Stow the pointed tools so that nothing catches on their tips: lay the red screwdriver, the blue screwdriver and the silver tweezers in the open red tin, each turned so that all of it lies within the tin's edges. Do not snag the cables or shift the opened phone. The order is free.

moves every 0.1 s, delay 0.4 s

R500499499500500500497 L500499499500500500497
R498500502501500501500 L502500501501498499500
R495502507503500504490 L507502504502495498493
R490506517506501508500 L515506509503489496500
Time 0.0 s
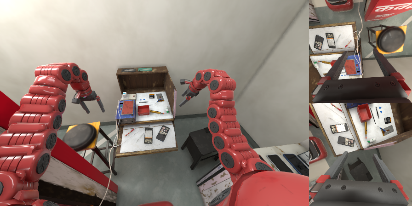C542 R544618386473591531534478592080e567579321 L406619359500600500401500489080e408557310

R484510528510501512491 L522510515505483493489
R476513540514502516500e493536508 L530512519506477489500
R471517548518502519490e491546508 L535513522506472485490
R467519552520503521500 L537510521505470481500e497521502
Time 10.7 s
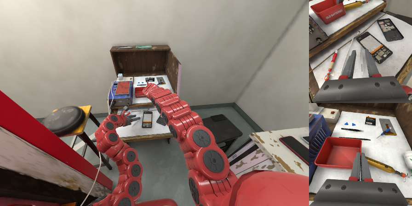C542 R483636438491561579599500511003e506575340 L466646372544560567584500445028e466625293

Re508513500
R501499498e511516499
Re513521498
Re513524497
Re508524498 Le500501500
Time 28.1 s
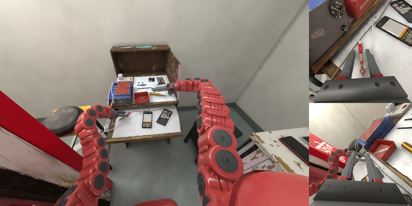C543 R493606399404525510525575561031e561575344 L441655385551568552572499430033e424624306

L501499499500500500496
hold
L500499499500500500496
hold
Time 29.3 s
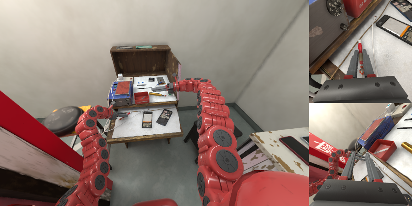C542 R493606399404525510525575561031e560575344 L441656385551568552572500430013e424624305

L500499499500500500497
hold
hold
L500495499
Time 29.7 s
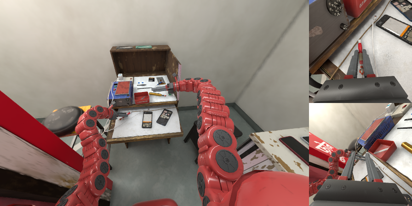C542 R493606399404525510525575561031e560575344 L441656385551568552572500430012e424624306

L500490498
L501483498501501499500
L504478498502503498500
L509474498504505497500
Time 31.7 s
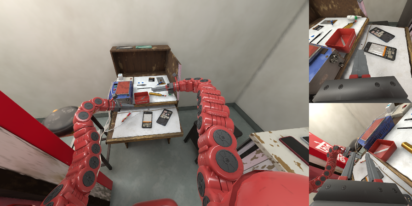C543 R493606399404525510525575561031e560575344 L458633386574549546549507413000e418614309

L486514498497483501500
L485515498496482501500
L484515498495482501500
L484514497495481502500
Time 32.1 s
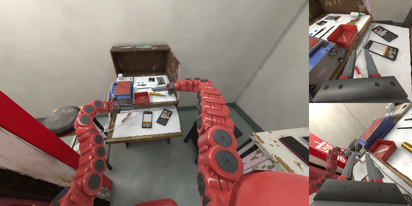C542 R493606399404525510525575561031e560575344 L455636385568550554560504420026e424620306

L483512496495481502500
L485510495495483502500
L487508494496486502500
L490505495497489502500
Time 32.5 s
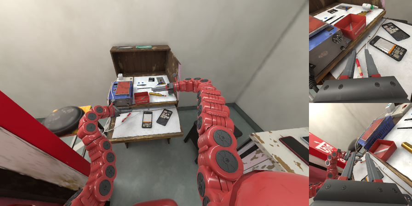C542 R493606399404525510525575561031e560575344 L449641384554554565577501436026e434626302

L493503496498493502500
L496501498498496501500
hold
hold
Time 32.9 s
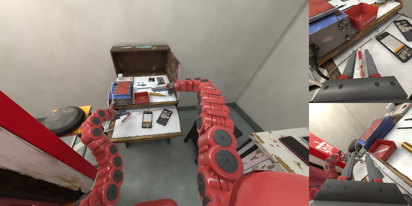C542 R493606399404525510525575561031e560575344 L444645383540559571587500451026e441629299

hold
L501503500
L501509500501501500500
L502518501
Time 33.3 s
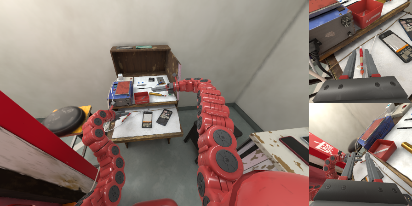C542 R493606399404525510525575561031e560575344 L443646382537560571589500454026e442629299

L501523501
L502522500500501500500
L501516499
L500508499
hold
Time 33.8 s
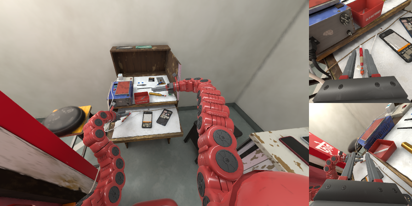C542 R493606399404525510525575561031e560575344 L444650383537560571588500453026e442632298

hold
L500499499500500500497
hold
L500499499500500500497
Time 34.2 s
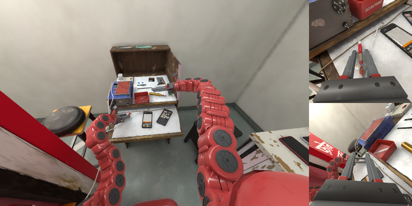C542 R493606399404525510525575561031e560575344 L444656383538560571588500453026e442635296

hold
L500498499500500500497
hold
L500498499500500500497
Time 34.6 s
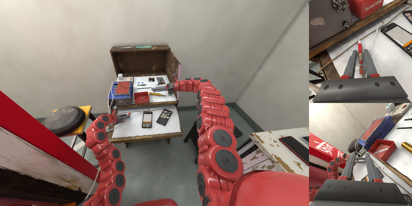C542 R493606399404525510525575561031e560575344 L444656383538560571588500453021e442635296

hold
L500499499500500500497
hold
L500499500500500500497
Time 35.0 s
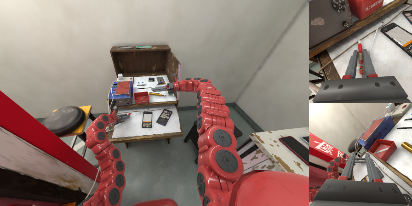C542 R493606399404525510525575561031e560575344 L444656383538560571588500453015e442635296

hold
hold
hold
L499495498
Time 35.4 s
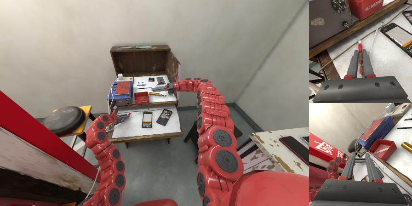C542 R493606399404525510525575561031e560575344 L444656383538560571588500453012e442634297

L499489497
L500481497502502500500
L503475498503504499500
L509472499506508499500
L514470500508511499500
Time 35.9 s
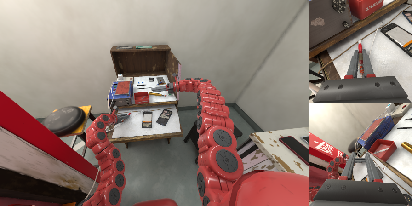C542 R493606399404525510525575561031e560575344 L444655383538560570588500453012e442634297

L520471502510515500500
L523472505512517500500
L526472508513519500500
L525472509513520500500
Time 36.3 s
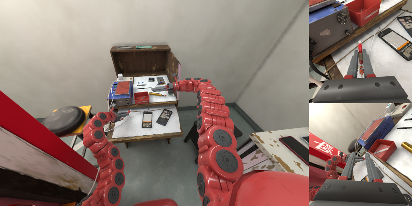C542 R493606399404525510525575561031e560575344 L446646382542556571585502448012e441630298

L525473510512520501500
L524473511513520501500
L523473512514519500500
L522473512514518498500
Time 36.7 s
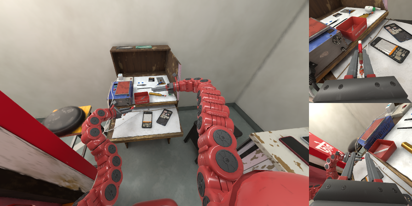C542 R493606399404525510525575561031e560575344 L454637385557547568572511432012e436626301

L521474510514517496500
L520475508515515494500
L517477506515512493500
L514479505514509493500
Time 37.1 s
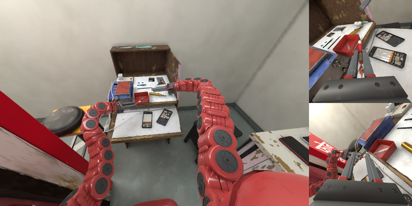C542 R493606399404525510525575561031e560574344 L463628389573537558553524418012e427619307

L509484504511506493500
L506489502508504495500
L503493501504502497500
hold
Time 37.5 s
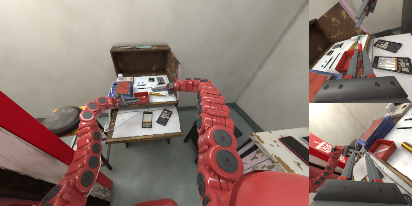C543 R493606399404525510526575561031e561574344 L471619393585522548539536415012e418613311

hold
hold
hold
R496500497
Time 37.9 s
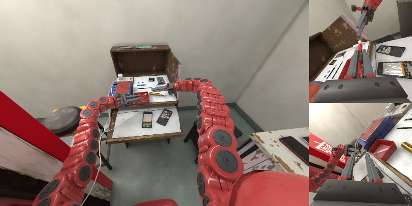C543 R493606399404525510525575561031e561574344 L473616394588513545537541417012e416613313

R491502496
R484505494
R479508494
R477510493
R477509493
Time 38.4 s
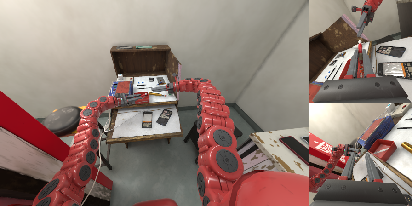C543 R492606399404524510525575561031e560574344 L473616394588513545537541417012e416613313

R480508494
R484507496
R489504497
R493503497
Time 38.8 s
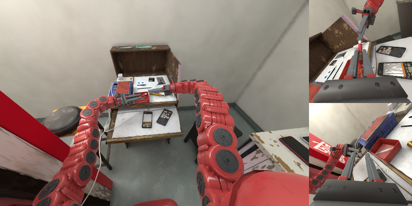C543 R485609397404524510525575561031e554571344 L473616394588513545537541417012e416613313

R496500498
hold
hold
hold
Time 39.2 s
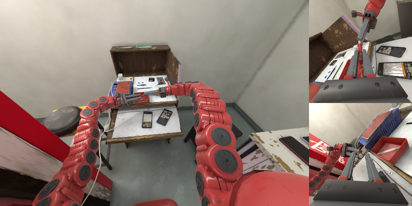C543 R479612396404525510525575561031e551571345 L473616394588513546537541417012e416613313

R501499498500500500492
hold
hold
R500499499500500500492
hold
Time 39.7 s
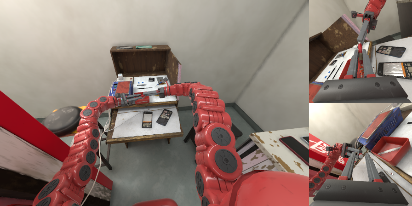C543 R479612396404525510525575561031e551571345 L473615394588513546537541417012e416613313

R500499499500500500494
hold
hold
R500498498500500500495
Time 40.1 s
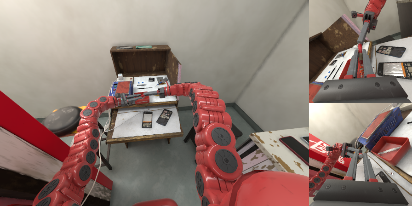C543 R479612396404525510526575561015e551571345 L473615394588513545537541417012e416613313

hold
hold
hold
hold
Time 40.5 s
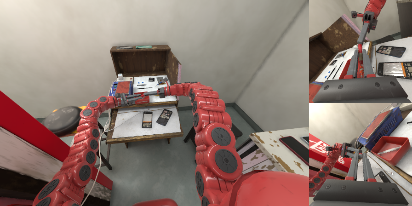C543 R479612396404525510526575561012e551571345 L473615394588513546537541417012e416613313

L501499499500500500520
hold
hold
hold
hold
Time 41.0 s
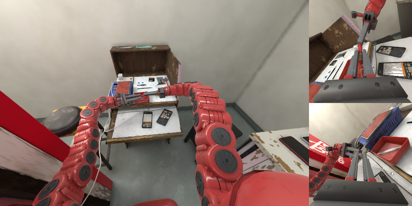C543 R479612396404525510526575561012e551571345 L473615394588513545537541417012e416613313

hold
R500499499 L499497497
L498493495
L497488493500499500500
L497483492499498500500
R501497502501501500500 L497479495497495500505
